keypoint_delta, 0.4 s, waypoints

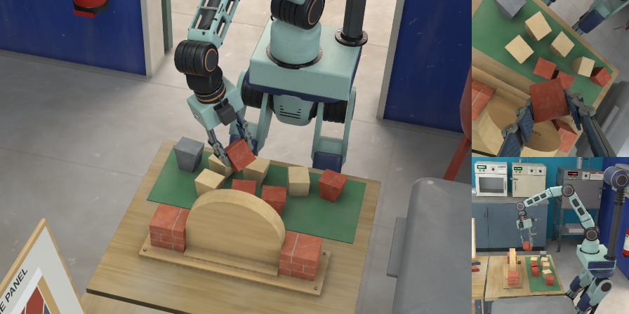R 15 1163 1291, 28 95 11, 79 -30 53, 49. Base. Camera 1372, 1 68 74, 100 -1 0

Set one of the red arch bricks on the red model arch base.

R344546489559479445515496468 B500500500
